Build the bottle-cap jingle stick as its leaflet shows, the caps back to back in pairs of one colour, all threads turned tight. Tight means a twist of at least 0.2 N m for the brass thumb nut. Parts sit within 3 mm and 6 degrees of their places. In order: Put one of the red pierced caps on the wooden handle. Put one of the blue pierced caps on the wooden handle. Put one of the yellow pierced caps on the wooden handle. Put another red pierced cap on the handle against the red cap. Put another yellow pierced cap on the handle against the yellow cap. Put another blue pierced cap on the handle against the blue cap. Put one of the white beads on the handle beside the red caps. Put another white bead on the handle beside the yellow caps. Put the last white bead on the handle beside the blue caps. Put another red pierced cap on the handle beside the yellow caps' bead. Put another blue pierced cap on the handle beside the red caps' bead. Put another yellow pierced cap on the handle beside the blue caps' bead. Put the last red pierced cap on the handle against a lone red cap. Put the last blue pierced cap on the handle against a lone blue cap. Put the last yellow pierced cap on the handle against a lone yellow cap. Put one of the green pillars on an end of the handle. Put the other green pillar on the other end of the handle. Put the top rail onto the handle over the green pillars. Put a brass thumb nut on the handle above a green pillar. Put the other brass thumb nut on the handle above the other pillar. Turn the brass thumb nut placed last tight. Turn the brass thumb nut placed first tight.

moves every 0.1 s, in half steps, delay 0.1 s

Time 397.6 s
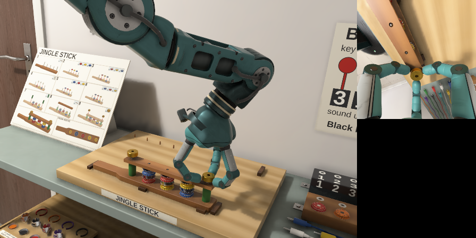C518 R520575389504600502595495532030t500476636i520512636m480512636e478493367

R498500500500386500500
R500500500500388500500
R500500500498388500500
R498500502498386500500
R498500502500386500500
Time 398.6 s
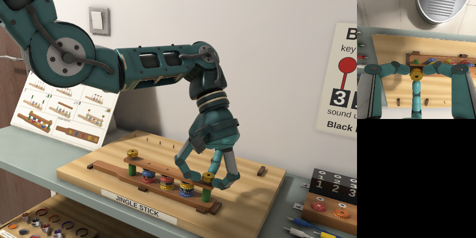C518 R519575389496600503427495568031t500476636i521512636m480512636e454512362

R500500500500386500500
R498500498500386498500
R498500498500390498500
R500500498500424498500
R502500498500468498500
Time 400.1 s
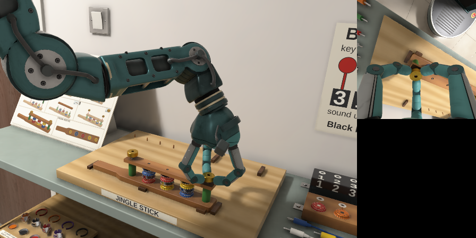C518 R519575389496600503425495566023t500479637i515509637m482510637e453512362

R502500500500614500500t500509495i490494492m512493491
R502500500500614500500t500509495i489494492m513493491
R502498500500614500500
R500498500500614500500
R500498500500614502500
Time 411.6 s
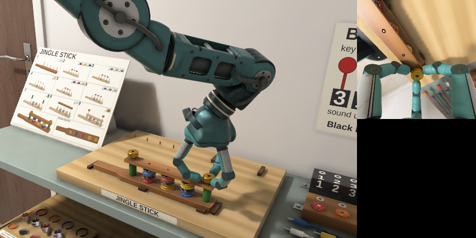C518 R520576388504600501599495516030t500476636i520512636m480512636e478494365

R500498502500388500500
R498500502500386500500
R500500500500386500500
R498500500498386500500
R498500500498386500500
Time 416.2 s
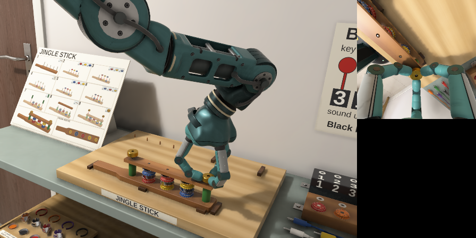C518 R520576389504600498593496464020t500481636i516509636m485509636e473501359

R498498500500614500500i489492492m510492492
R498500500500614500500i489492492m510492492
R498500500500614500500i489492492m510492492
R498500500500614500500i489492492m510492492
R498500500500612498500i489492493m510492492
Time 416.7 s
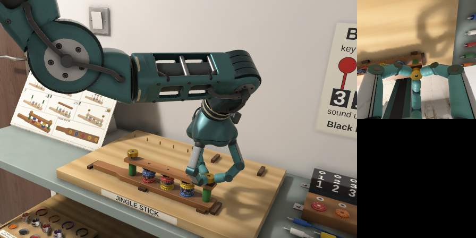C518 R519576389500600495516495401020t500481636i516509636m485509636e458512352

R500500500500612498500i489492493m510492492
R500498500500614500500i489492493m510492492
R500498500500606500500i490492492m510492492
R500498502500568498500i490492492m510492492
Ri490492492m510492492
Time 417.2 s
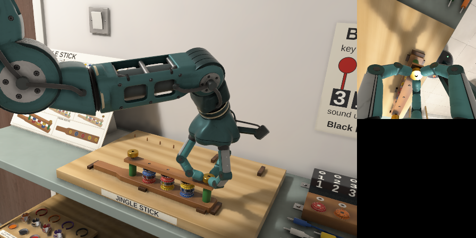C518 R519576388497600497427495432020t500481636i515509636m485509636e448517351

Ri490492493m510492492
R500500500i490492492m510492492
Rt500507496i492494494m508494494
R500498500500498500500t500502499i497498498m503498498
R500498500500488502500t500499500i501500500m499500500
R498500500500452502500t500498500m499501500
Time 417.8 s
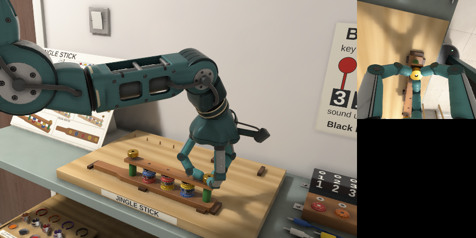C518 R519576389497600497425496434020t500480636i516509637m485509636e448517352

R498500500500416500500t500498500i501501500m498501500
R500500500500396500500t500498500i502501500m498501500
R502500500502388500500t500496500i503502500m497502500
R502500500502386500500i503502499
R502500500500386500500t500499500m498501500
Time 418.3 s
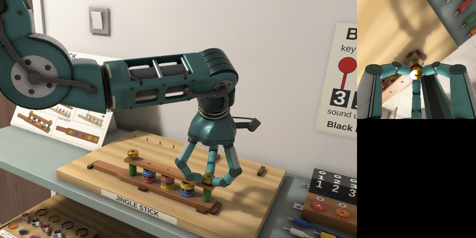C518 R519576388500600496497496400028t500476637i519511637m482511636e458512352

R502498500500386500500
R500498500500386500500m499501500
R500500500500386502500
R500500500500388502500
R502498502500388500500
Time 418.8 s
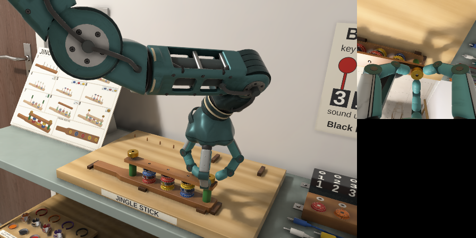C518 R520576388504600498584496447031t500476637i521512636m480512636e473501359

R500498502500386500500
R500498502500386500500
R500500502500386500500
R498500502500386500500
R498500502500386500500
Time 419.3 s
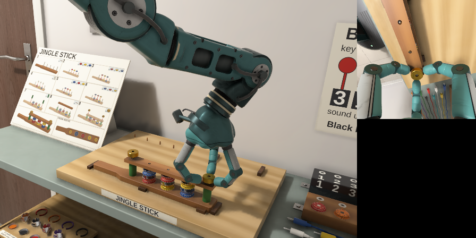C518 R520575389504600503589495546031t500476637i521512636m480512636e477493368

R498500500498388500500
R500500500498388500500
R500500500500386500500
R498500500500386500500
R498500500500388498500
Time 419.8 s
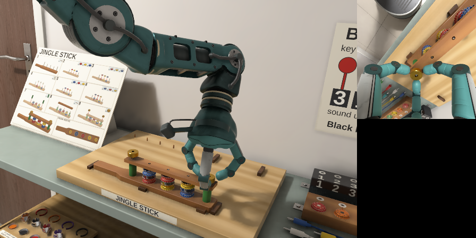C518 R520575389500600505506495600031t500476637i521512636m480512636e465503368

R498500500500386498500
R498500500500386500500
R498500500498386500500
R498500500500388498500
R498500500500388500500
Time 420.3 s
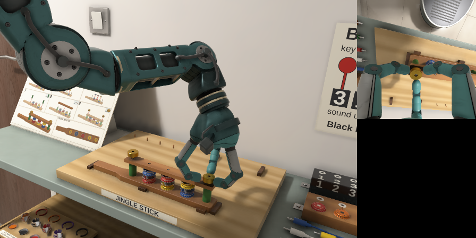C518 R519575389496600502418495556031t500476637i521512636m480512636e451514360

R500500498500386500500
R502500498500394498500
R500500498500434498500
R500500498500474498500
hold
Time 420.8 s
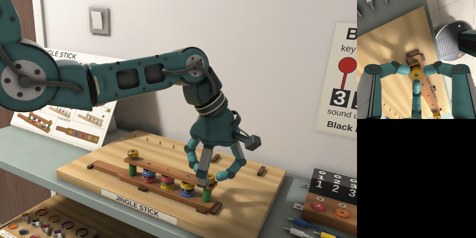C518 R519575389496600499402496479031t500476637i521512636m480512636e447517354

R500500500
Rt500503500i498499500m502499500
R500500500500504500500t500505500i496498500m504498500
R500500500500514502500t500505500
R498500500500548502500t500504500i496498500m504498500
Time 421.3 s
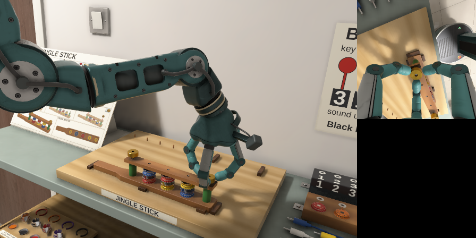C518 R519575389496600499402496483024t500480637i518511636m482510636e447517354

R498500500500584502500t500499499i496498500m504498500
R498502500500604500500i500500501m504498500
R500502502500612500500t500500499i499500499m500500499
R500500500498614500500t500507497i493496495m507496495
R502500500498614500500t500513493i485491489m513492490
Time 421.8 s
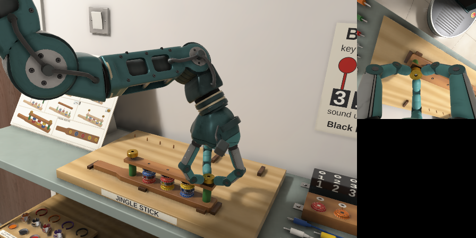C518 R519575389496600503425495566021t500480636i516509636m484509636e453512362

R502500500500614500500t500516490i482489485m518489485
R500498500500614500500i483490487
R500498500500612500500
R500498500500612500500
R500498500500614502500
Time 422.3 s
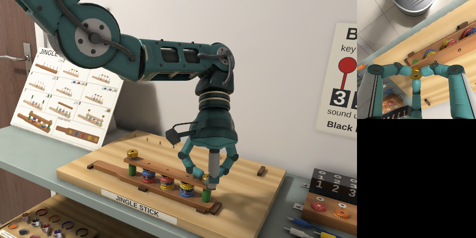C518 R519576389501600505518495598020t500481636i515509635m485509636e468501369

R500498500500614502500
R500498500500612500500
R500500500500614500500
R498500500500614500500
R498498500500614500500
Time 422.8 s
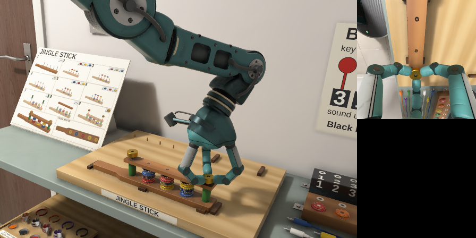C518 R520576389504600501594495534020t500481636i515509635m485509636e478492367

R498498500500612500500
R498500500500614500500
R498500500500614500500
R498500500500614498500
R498500502500612498500
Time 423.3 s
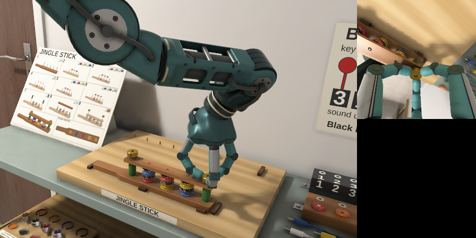C518 R520575388503600496577495437020t500481636i515509635m485509636e471503357

R498500502500614498500
R498500502500614498500
R498500502500614498500i484490488m517489485
R498500502500614498500i484490488m517489485
R500500500500614498500i484489488m517489485
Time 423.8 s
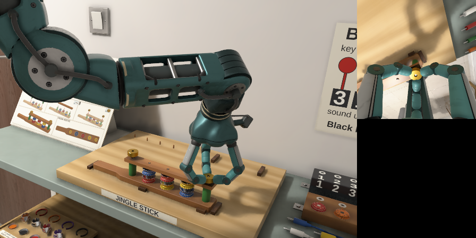C518 R519576388498600495486495401020t500481636i515509635m485509636e455514352

R500500500498614498500i484489488m517488485
R500498502498608498500i484489488m517488485
R502498502501568496500i484489488m517488484
R502498502501526496500i484489488m517488484
Ri484489488m517488485
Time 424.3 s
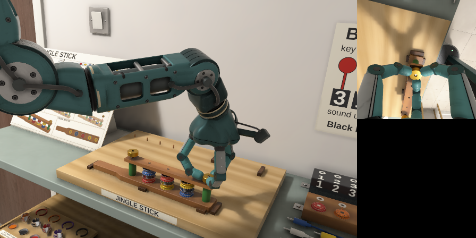C518 R519576389496600498424496435019t500481636i515509636m485509636e447517351

Ri484489487m517488484
Ri484489487m517488484
Ri484489487m517488484
Ri484489487m517488484
R504498499i484489487m517488484
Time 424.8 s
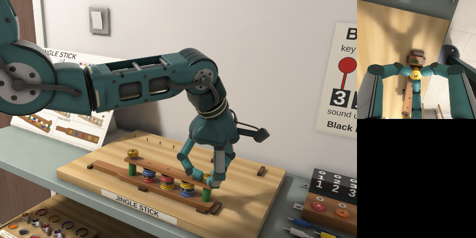C518 R519576389497600498424496435019t500481636i515509636m485509636e447517351

Ri484489487m517488484
R502498500500502500500i485489487m517488484
Ri485489487m517488484
Ri485489487m517488484
Ri485489487m517488484
R502498500500500500500t500508495i492494494m509493493
R502498500500496500500t500500501i499500500m501500500
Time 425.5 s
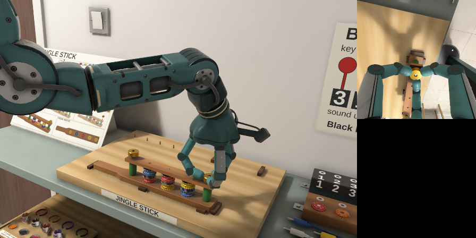C518 R519575389497600497424496435019t500481636i515509636m485509636e448517352

R500498500500478500500t500499500i501500500m499500500
R500500498500448500500t500498500i502501500m498501500
R500500498500424502500t500498499i502501500
R500500500500412500500t500497499i502501499m498501499
R500500500500410500500t500497499i503502499m497502499
